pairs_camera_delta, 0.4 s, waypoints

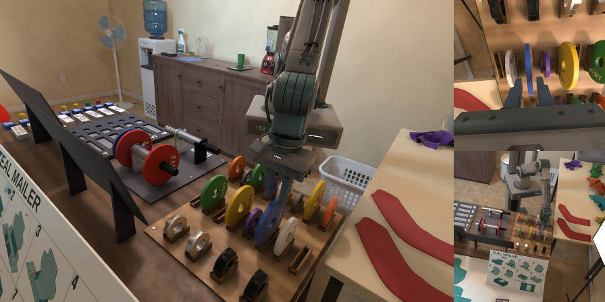R 105 97 548, -6 88 47, -77 -35 54, 24. Base. Camera 471, 7 -88 -47

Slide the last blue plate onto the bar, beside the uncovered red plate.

position x=-3 y=+25 z=+14 rotation rx=+0.2 ry=-0.1 rz=-0.1 | base forward=+0 left=+0 turn_left=+0.0
